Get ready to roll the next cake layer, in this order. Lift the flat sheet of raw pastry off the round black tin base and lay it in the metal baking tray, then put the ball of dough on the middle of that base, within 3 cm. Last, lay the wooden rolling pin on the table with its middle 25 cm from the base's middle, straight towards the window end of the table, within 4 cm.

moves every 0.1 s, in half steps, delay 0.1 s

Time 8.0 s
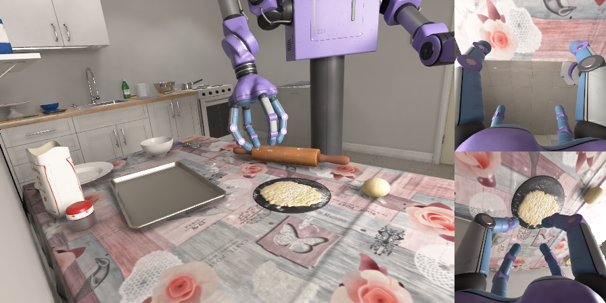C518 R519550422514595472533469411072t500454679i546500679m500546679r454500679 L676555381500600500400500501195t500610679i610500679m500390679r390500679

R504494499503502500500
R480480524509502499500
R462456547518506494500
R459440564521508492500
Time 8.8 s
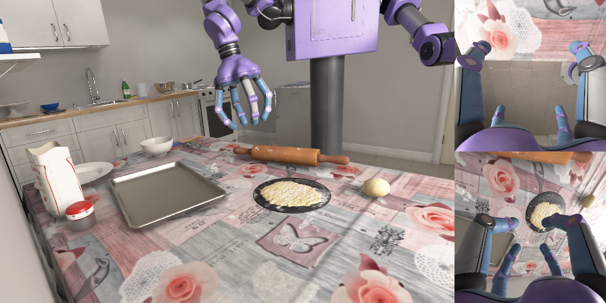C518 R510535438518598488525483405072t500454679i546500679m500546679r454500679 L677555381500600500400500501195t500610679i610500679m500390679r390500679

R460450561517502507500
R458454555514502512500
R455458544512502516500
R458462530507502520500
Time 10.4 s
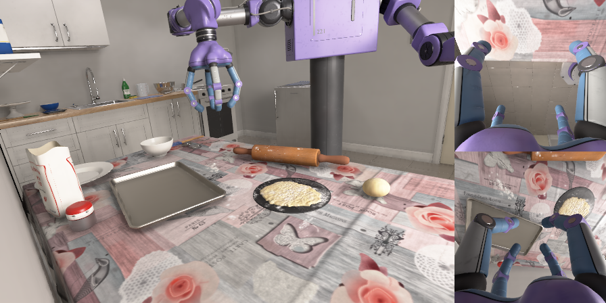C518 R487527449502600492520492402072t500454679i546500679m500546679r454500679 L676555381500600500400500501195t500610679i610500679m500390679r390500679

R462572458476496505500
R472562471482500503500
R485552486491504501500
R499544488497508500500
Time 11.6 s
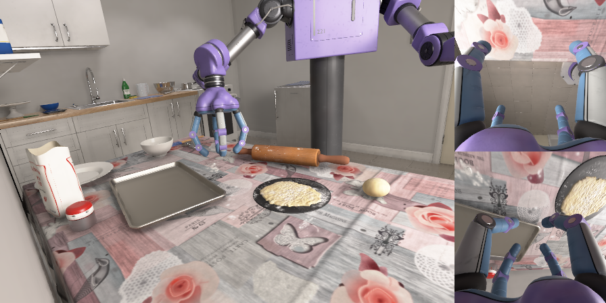C518 R490558434499598479516479403072t500454679i546500679m500546679r454500679 L676555381500600500400500501195t500610679i610500679m500390679r390500679

R584510462501500502500
R585502461504498502500
R585496461504496502500
R586488463502496503500
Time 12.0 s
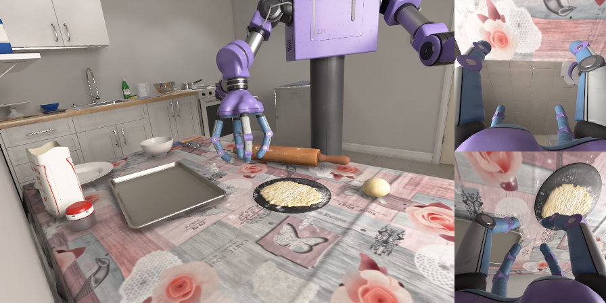C518 R507560426499598481517481403072t500454679i546500679m500546679r454500679 L676555381500600500400500501195t500610679i610500679m500390679r390500679

R586482465502496503500
R585476468501496502500
R582472471501494502500
R559476480
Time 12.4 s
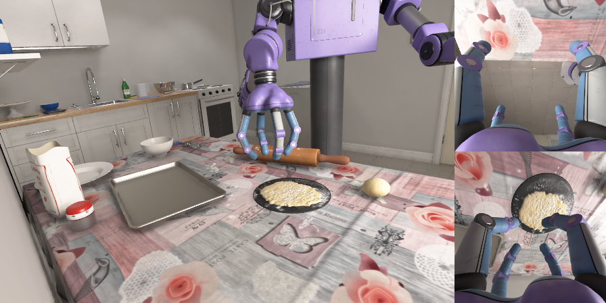C518 R525557419499598482520483404072t500454679i546500679m500546679r454500679 L677555381500600500400500501195t500610679i610500679m500390679r390500679

R526490491501498502500
hold
hold
R501524494507500500500
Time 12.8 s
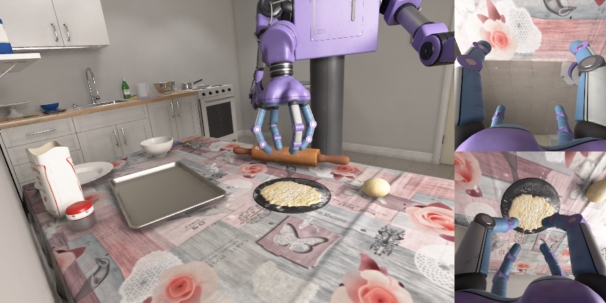C518 R533554416498598483522484404072t500454679i546500679m500546679r454500679 L676555381500600500400500501195t500610679i610500679m500390679r390500679

R502550489516500498500
R503574483522500496500
R502584482522500496500
R501582487514500500500
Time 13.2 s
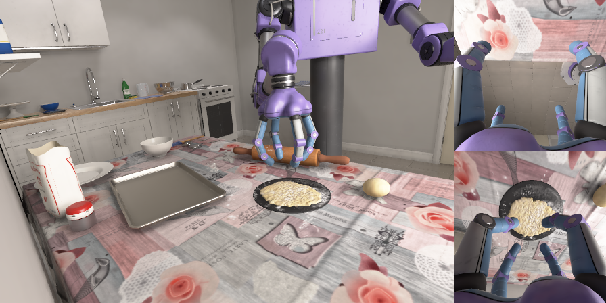C518 R533563414499600493522493403072t500454679i546500679m500546679r454500679 L677555381500600500400500501195t500610679i610500679m500390679r390500679

R501570494506500501500
R500550500
R500534500
R500524500
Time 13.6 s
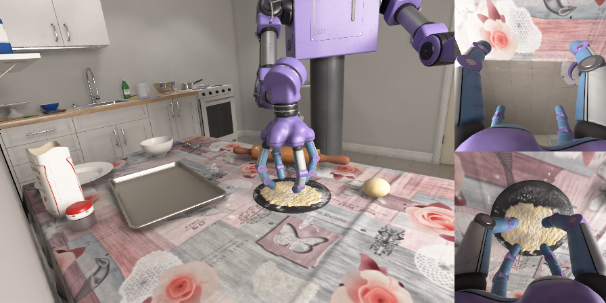C518 R533578413500600501522501402072t500454679i546500679m500546679r454500679 L676555381500600500400500501195t500610679i610500679m500390679r390500679

R500518500
hold
hold
R501508502
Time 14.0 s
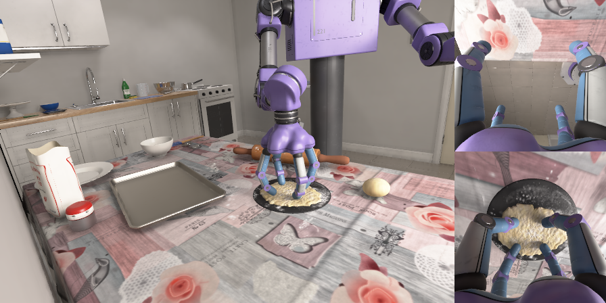C518 R533582413500600500522500402072t500454679i546500679m500546679r454500679 L677555381500600500400500501195t500610679i610500679m500390679r390500679

R501510502
R500510503
hold
Rt500499500i501500501m500501501
hold
Rr499500501
R498512501t500499500
R498514501t500505500i496500501m500495501r504500501
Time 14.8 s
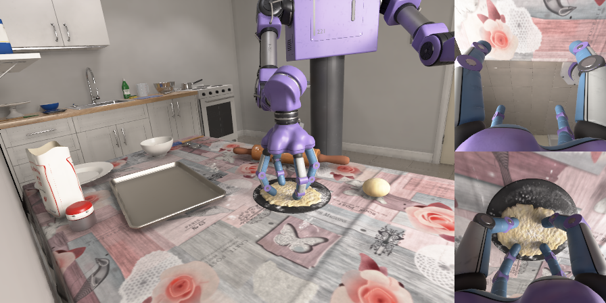C518 R533582413500600500522500402072t500454679i545500679m500545679r455500679 L677555381500600500400500501195t500610679i610500679m500390679r390500679

R500512503i495500500m500495500r505500500
Rm500495500
Rt500505500i494500500m500494500r506500500
Rt500505500m500494500
Rt500506500i495500500m500494500r505500500
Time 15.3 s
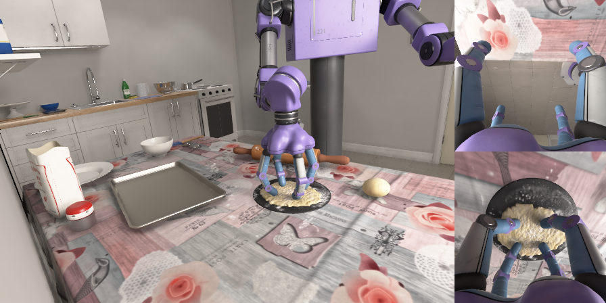C518 R533582413500600500522500402063t500458679i542500679m500541679r458500679 L677555381500600500400500501195t500610679i610500679m500390679r390500679

Rt500506499i494500499m500493499r506500499
R500514503t500506499i494500499m500493499r506500499
Rt500506500i494500500r506500500
Rm500494500r506500500
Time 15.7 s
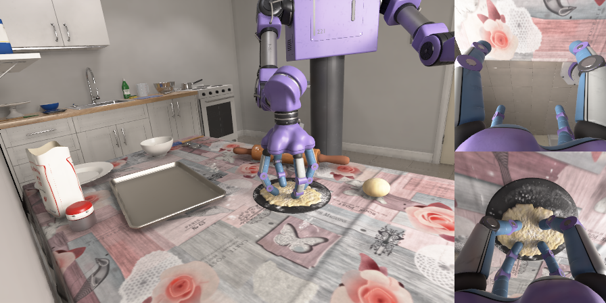C518 R533582412500600499522500402053t500463679i538500679m500536679r462500679 L677555381500600500400500501195t500610679i610500679m500390679r390500679

R501514504t500501500i495500500m500494500
Ri493500499m500494499r507500499
R501516504t500499499m500493499r507500499
Ri493500499m500498499
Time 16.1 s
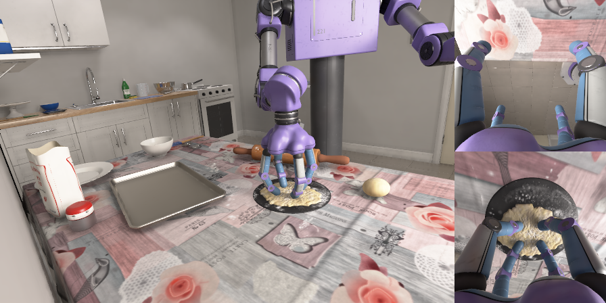C518 R533582412500600499522499402048t500466679i535500679m500533680r466500680 L677555381500600500400500501195t500610679i610500679m500390679r390500679

Rt500506498i492501497m500491497r508501497
Rt500516493i478501489m500477488r522501489
Rt500526487i466501479m500464478r534500479
Rt500526486i465500477m500464476r535500477
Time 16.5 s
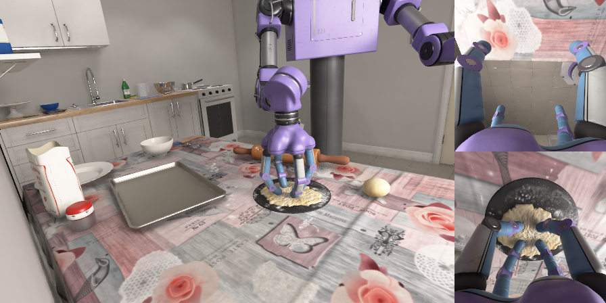C518 R533582413499600499522500402039t500469678i528500677m500527678r472500678 L677555381500600500400500501195t500610679i610500679m500390679r390500679

Ri473500483m500472482r527500482
Rt500514492i480501487m500479486r520501487
Rt500511494m500480487
Rt500511494i480502487r520502488
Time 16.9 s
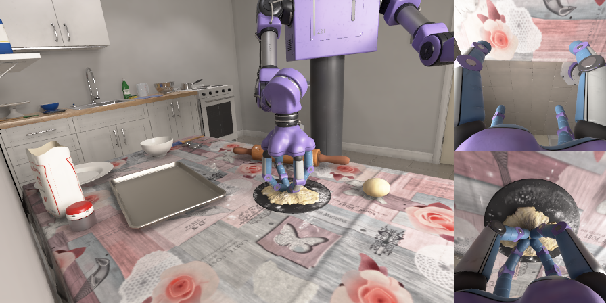C518 R533583413500600500522500402007t500484671i514498670m500511670r487498670 L677555381500600500400500501195t500610679i610500679m500390679r390500679

Ri479502487m500480486
R498506501t500509495i481502489m500482488r518502489
R498496501t500506497i486502493m500487492r513502493
R500486503t500504499i489502495m500490495r510502495
R497474502t500502500i492502496m500492496r508502497
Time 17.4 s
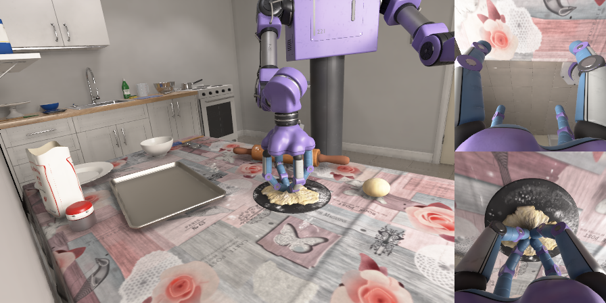C518 R533583413500600500522500402007t500485672i514498671m500511671r487498671 L677555381500600500400500501195t500610679i610500679m500390679r390500679

R496464501i493502497m500493496r507502497
R491450501499500498500t500501500m500493497r506502498
R486440505497500500500i494501498m500494497
R484432504497500500500r505501498
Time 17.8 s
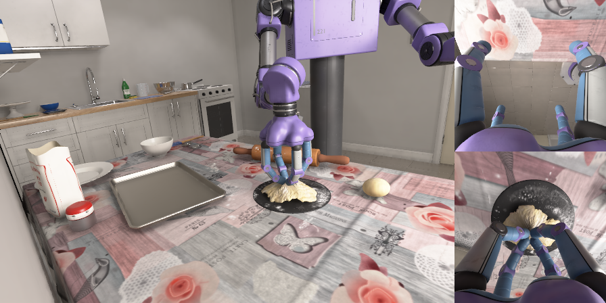C518 R532575413500600499522499402008t500485673i514499673m500512673r487499673 L677555381500600500400500501195t500610679i610500679m500390679r390500679

R484432504497500500500t500501500m500494497
R486444505
R490460503499500498500
R494478499t500501500
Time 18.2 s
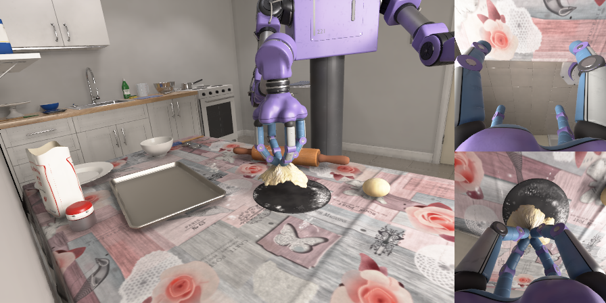C518 R529562414500600496522497403008t500484674i514499674m500512674r487499673 L676555381500600500400500501195t500610679i610500679m500390679r390500679

Rm500495497r505502498
Ri494501498
hold
Rm500494497
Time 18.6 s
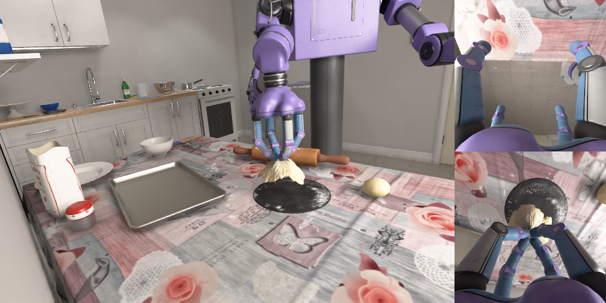C518 R528559414501600496522496403008t500484674i514499674m500512674r487499674 L677555381500600500400500501195t500610679i610500679m500390679r390500679

Rt500502500
hold
Rm500493497r506501498
Rt500502499i493501497
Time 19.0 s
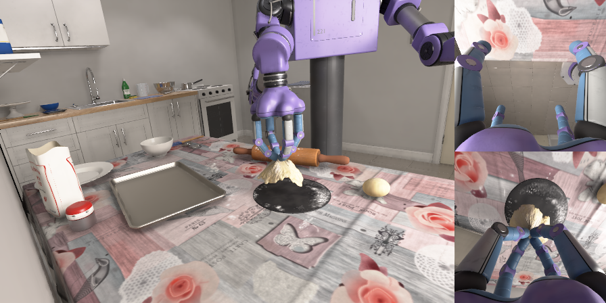C518 R528559414501600496522496403008t500485675i514499675m500512674r487499674 L676555381500600500400500501195t500610679i610500679m500390679r390500679

Rr506501497
Rt500503499i492502496m499492496r507501497
hold
hold
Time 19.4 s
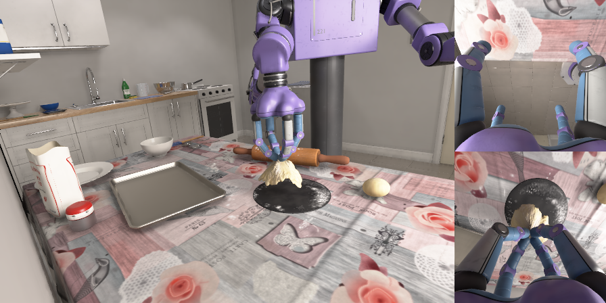C518 R528559414501600496522496403007t500485675i514498675m501512675r488499675 L676555381500600500400500501195t500610679i610500679m500390679r390500679

Rt500503498
Ri491502496m499491496
Rr507501496
Rt500503499i491502495m499491495
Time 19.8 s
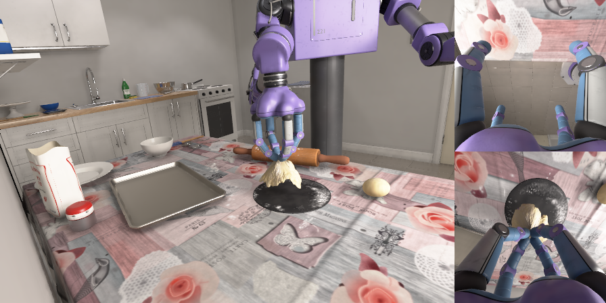C518 R528559414501600496522496403006t500486675i514498676m501512675r488499675 L676555381500600500400500501195t500610679i610500679m500390679r390500679

Rr508502496
hold
Rt500504499i491502495
Rt500504498
Ri490502495m499490495r509502495
Rt500504498
